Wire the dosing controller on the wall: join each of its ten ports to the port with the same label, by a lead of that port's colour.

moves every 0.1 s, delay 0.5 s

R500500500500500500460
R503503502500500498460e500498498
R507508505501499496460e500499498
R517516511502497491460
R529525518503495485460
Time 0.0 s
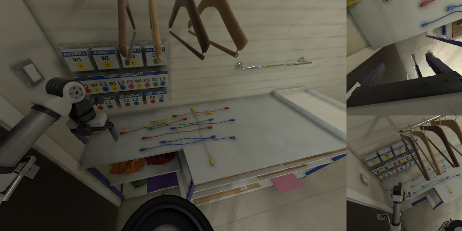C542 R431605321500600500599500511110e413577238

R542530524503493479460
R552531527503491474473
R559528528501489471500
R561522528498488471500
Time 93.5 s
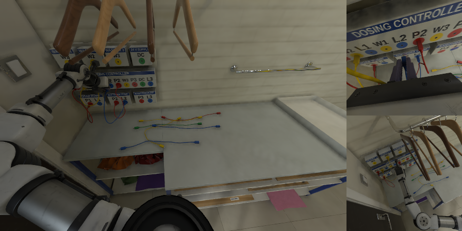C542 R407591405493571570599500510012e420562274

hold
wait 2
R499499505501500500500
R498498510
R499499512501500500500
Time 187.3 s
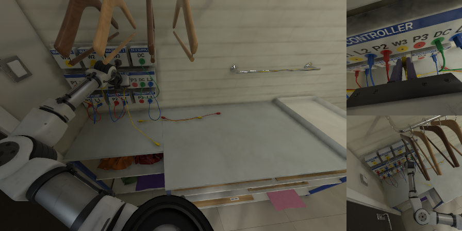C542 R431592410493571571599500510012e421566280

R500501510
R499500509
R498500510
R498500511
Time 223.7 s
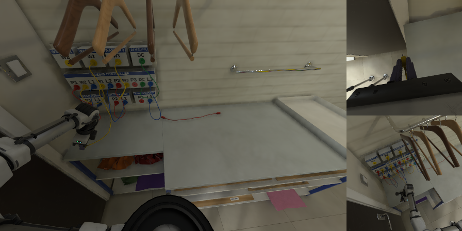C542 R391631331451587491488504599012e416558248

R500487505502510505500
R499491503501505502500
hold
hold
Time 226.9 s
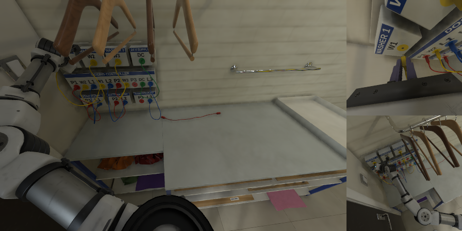C542 R364557403441544568564577506012e423557279

R499501511
R499500509
R500499507
R500499505
hold
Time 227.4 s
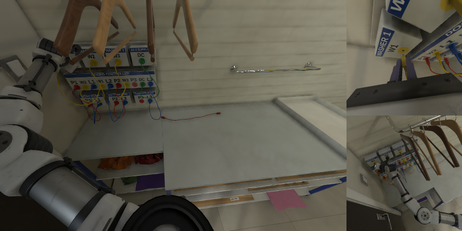C542 R364557405442542570564577507012e423558281

hold
R499499505
R499500508
R499500510
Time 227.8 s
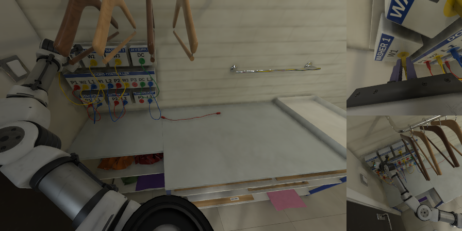C542 R364557408443542570564576506012e425559285

R499500511
hold
hold
R500500502
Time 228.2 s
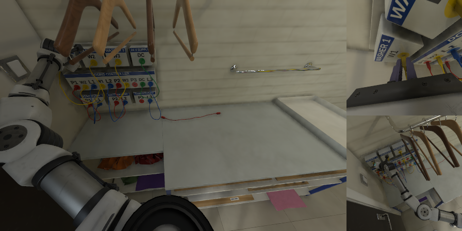C542 R364557408442543570564576506012e425559286

R501500498
R501500497
hold
hold
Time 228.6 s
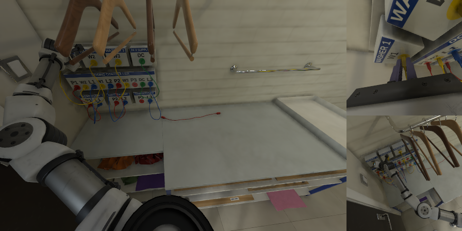C542 R364557410442543570564576506012e426559288

R500499500500500500500
hold
hold
hold
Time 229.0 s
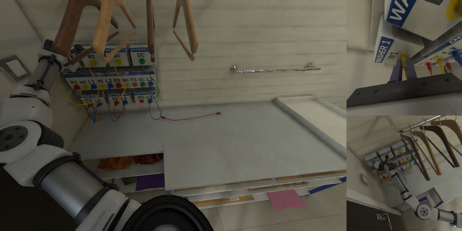C542 R364557409442541571564577507012e425560285

R500499499500500500520
hold
hold
hold
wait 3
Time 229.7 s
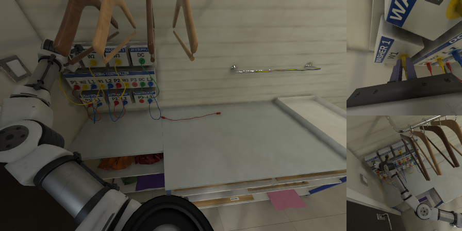C542 R364557409443541571564577507012e425560286

R503499496
R506497490
R509495479
R510495467
R509498453e484494447
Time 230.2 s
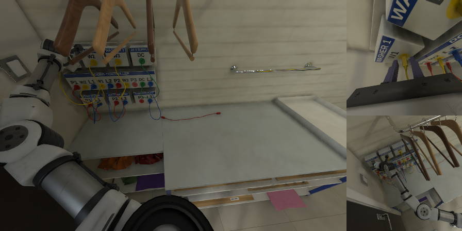C542 R364557409443541571564577507032e425560286

R509500442e485494437
R509504435499500499500e488499432
R508506432e493502430
R507514433e497508431
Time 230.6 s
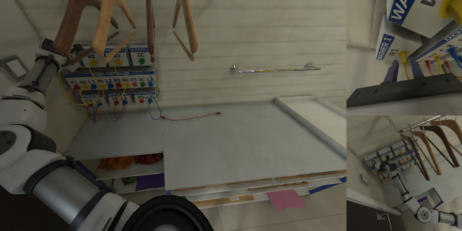C542 R366556405442541571564577507032e423559280

R506523436e501514433
R505537445e503522440
R504550455e504530449
R504560468
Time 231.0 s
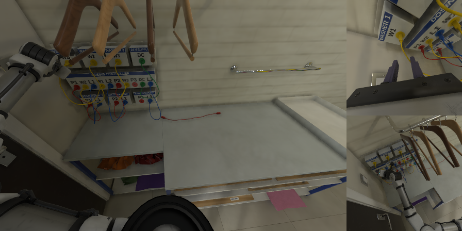C542 R370556382442541570564577508032e417557255

R505565478
R514565487500499498500e501542484
R525563493500498496500e501538490
R538555499500496494500
